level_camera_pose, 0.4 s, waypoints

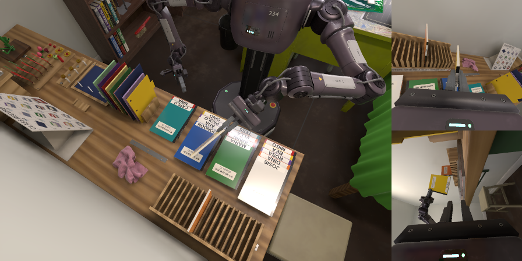R -135 927 695, 28 -5 -96, 2 100 -5, 20. L 38 673 318, -77 46 -44, -62 -35 71, 6. Base. Camera 950, -7 90 43, 100 8 0
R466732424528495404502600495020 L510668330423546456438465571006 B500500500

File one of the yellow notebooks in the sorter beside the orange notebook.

R463734426526500403500600500020 L512667325435537433425483564000
